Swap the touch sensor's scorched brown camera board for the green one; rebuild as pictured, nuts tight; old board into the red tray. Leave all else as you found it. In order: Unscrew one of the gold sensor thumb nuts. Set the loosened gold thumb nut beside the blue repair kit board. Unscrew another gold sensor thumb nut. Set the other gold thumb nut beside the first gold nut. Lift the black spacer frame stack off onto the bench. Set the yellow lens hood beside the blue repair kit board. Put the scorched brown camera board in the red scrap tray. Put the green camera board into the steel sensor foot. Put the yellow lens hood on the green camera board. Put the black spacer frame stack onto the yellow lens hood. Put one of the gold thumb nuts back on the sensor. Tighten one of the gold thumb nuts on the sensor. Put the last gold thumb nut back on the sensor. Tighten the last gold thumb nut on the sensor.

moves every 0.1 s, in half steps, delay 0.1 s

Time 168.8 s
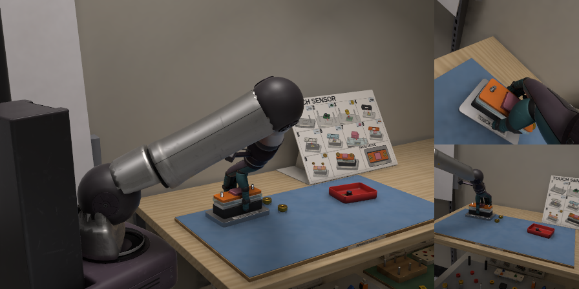C515 R512630576502600499442501582070t518504627i522590626m503589627r488599621l473596606e526543474

R500442500t497500498m501501499r500494500l500498501
R506440505500496500500i499499500r500495500
R517448514500490500500
R537462534502482501500i500499500
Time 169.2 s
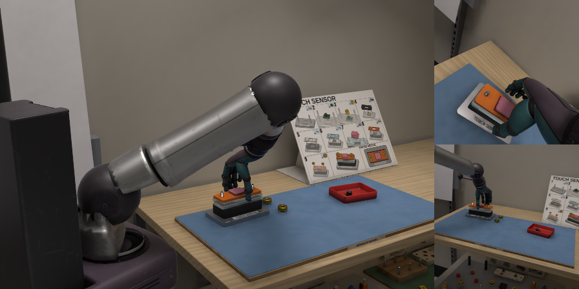C515 R513621576502600500441501581076t515502624i521593626m504593625r488593621l473594607e524540473

R556474552500472503500t500499500
R572490566500466503500
R579506574499462502500
R576528569500464500500
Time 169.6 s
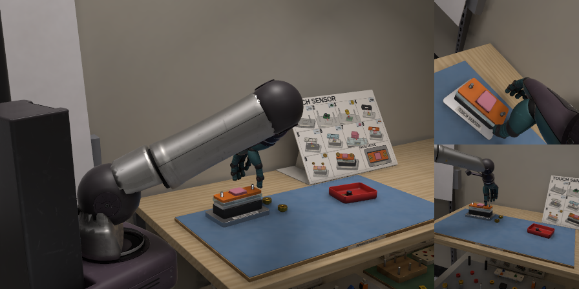C515 R521617584501600500431500572076t515501624i521592626m504593626r488593621l473594607e527547481

R563546558500468500500
R545556540500478500500
R528556523500486500500
R512546510
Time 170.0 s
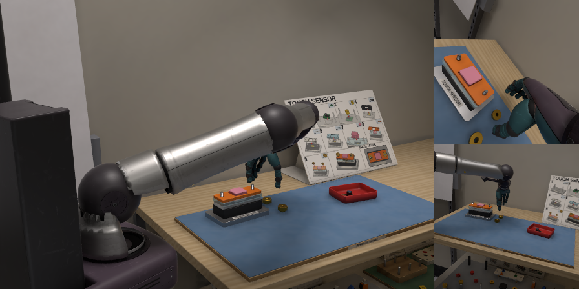C515 R533624595499600500418500557076t515501624i521592626m504593626r488593621l473594607e527561500

R506534502
R503518500
R500508497501500498500
hold
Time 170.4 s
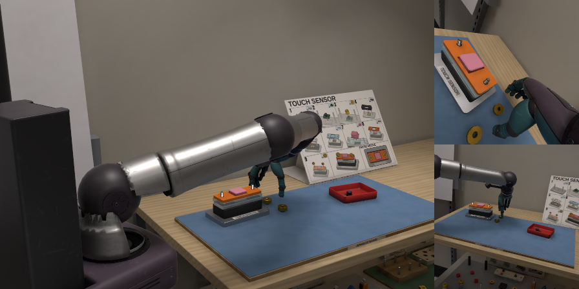C515 R535631596500600500416500555076t515501624i521592626m504593626r488593621l473594607e527566503

hold
R498498499
hold
Ri500501500
Rt500497500i500504500m500502500r500493500l500498501
Rt500492500i501509500m501506500r500468491l502480503
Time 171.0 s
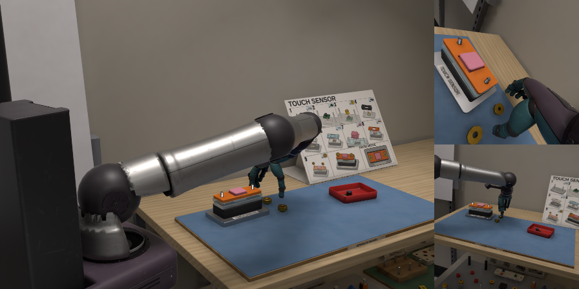C515 R535631596500600500416500555077t515501624i521593626m504593626r488593621l473594607e527566503

Rt500489499i502510499m502511500r502450467l506453492
Rt500490499i502509499m502511500r502457450l507446466
Rl503467453
Rr501496479l501490464
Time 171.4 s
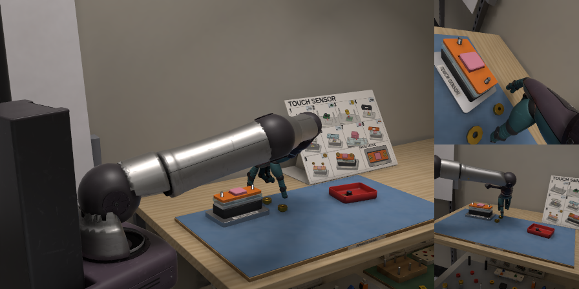C515 R535631596500600500416500555096t515489623i523604625m506604626r490541581l479540589e527566503

Rl499503484
Rr500500498l501500496
Rr500500496l501501496
hold
